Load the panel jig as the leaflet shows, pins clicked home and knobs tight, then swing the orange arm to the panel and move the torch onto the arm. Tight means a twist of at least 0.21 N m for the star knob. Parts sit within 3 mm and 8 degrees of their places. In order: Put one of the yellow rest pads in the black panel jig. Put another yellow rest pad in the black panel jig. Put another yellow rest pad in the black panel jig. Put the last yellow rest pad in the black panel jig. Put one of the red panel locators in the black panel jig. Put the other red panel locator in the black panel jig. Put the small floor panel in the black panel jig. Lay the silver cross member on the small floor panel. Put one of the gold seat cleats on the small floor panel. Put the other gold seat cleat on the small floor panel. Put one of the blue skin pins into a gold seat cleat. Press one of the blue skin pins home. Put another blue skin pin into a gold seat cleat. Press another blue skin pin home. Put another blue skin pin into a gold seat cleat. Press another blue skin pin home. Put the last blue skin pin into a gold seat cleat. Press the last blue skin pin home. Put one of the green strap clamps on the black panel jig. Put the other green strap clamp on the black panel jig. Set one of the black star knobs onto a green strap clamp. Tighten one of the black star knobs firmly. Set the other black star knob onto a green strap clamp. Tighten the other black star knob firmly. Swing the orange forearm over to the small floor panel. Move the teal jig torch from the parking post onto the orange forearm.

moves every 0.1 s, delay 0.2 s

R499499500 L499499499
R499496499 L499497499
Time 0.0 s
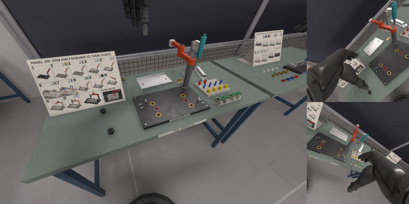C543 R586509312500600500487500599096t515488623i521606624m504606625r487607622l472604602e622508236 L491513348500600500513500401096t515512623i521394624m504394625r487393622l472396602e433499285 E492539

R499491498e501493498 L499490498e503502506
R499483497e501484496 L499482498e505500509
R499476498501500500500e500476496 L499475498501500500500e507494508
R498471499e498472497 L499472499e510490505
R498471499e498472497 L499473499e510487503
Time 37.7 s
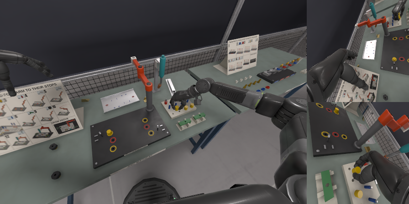C547 R533630360500600500407500536015t515530624i523560625m506561625r490542556l478542551e609567299 L391558331500600500455500411096t515512623i521394624m504394625r487393622l472396602e362551247 E491547

R454494470
R455495470
R455497470
R455498470
R454500469
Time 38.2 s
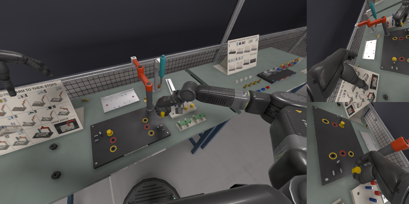C547 R509627346500600500407500536015t515530624i523560625m506561625r490542556l478542551e603566306 L391558331500600500455500411096t515512623i521394624m504394625r487393622l472396602e362551247 E491547

R456502470
R456504469e464511516
R456505468
R456504469
R457505469
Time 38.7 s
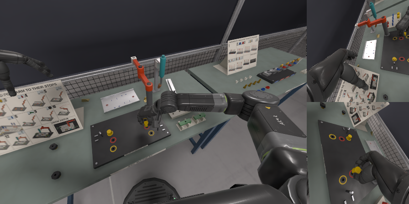C547 R486629331500600500407500536015t515530624i523560625m506561625r490542556l478542551e588572314 L391558331500600500455500411096t515512623i521394624m504394625r487393622l472396602e362551247 E491547

R456503469
R456501469
R456499469
R458498470e452507502
R463499474
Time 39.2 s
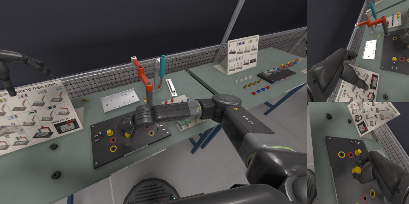C547 R463631316500600500407500536015t515530624i523560625m506561625r490542556l478542551e567580318 L391558331500600500455500411096t515512623i521394624m504394625r487393622l472396602e363551247 E491547

R469503478
R479509484
R490514491
R498512497
R501507499
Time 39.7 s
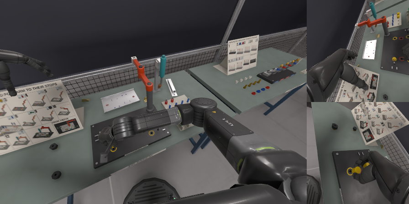C547 R447633305500600500407500536015t515530624i523560625m506561625r490542556l478542551e547584318 L392558331500600500455500411096t515512623i521394624m504394625r487393622l472396602e363551247 E491547

hold
hold
hold
hold
hold
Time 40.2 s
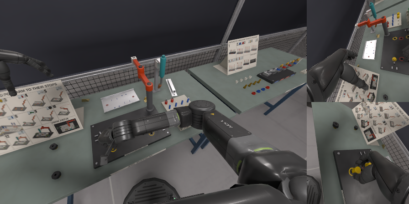C547 R446636305500600500407500536015t515530624i523560625m506561625r490542556l478542551e546587317 L392558331500600500455500411096t515512623i521394624m504394625r487393622l472396602e363551247 E491547

hold
hold
hold
R502498500
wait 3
R500499499
R500500500
R500502500
R500504500
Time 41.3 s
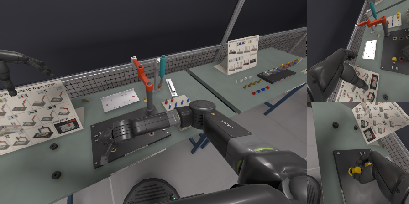C547 R446636305500600500407500536015t515530624i523560625m506561625r490542556l478542551e547587317 L392558331500600500455500411096t515512623i521394624m504394625r487393622l472396602e363551247 E491547

R501504499
R501504499
R501504499
R501505499
R501505499
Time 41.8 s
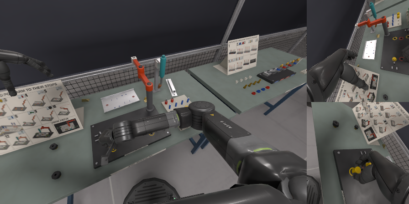C547 R446638305500600500407500536015t515530624i523560625m506561625r490542556l478542551e546588316 L392558331500600500455500411096t515512623i521394624m504394625r487393622l472396602e363551247 E491547

R501504500
R501504500
R501504500
R501504500
R501499499
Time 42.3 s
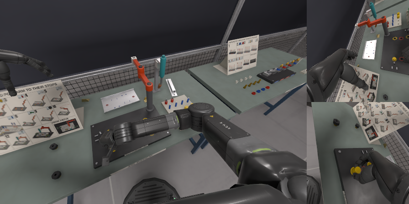C547 R446641305500600500407500536015t515530624i523560625m506561625r490542556l478542551e546589315 L392558331500600500455500411096t515512623i521394624m504394625r487393622l472396602e363551247 E491547

hold
R501499500
hold
hold
hold
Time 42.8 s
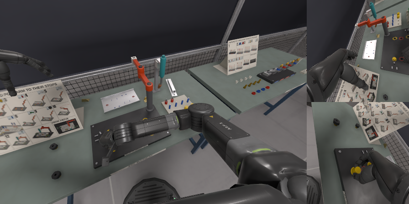C547 R446641305500600500407500536015t515530624i523560625m506561625r490542556l478542551e546589315 L392558331500600500455500411096t515512623i521394624m504394625r487393622l472396602e363551247 E491547

Rt501514496i499493498m500494498r500501500
Rt500503499i500498499m500499499r500501500
Rt500499500i500501500m500501500r500499500
Rt500499500i500501500m500501500r500499500
Rt500498500i499502500m500502500
Rt500498500i500502500m500502500
Rt500496500i500504500m500504500
Rt500497500
Rt500499500i500504500m500503500r500499504l500499501
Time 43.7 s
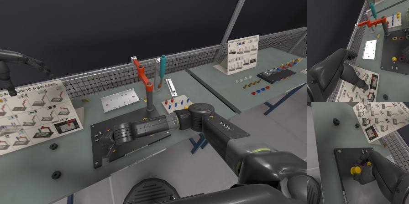C547 R446641305500600500407500536021t515527624i523563626m507564625r490541556l478542551e546589315 L392558331500600500455500411096t515512623i521394624m504394625r487393622l472396602e363551247 E491547

Rt500501500l501498505
Rt500499500i500504500m500504500r500499507l500499504
R501497499t500498500i500504500l500499503
R501492499r500500504l500500502
R501484499r500500502
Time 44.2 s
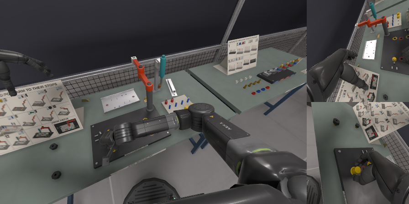C547 R446641305500600500407500536028t515525624i523568626m507568625r490540561l478540555e546589315 L392558331500600500455500411096t515512623i521394624m504394625r487393622l472396602e363551247 E491547

R504476502i500499500r500500502l501500502
R512471509i500499500
R523473518l500500502
R534482527
R541493533l500500501e543486504
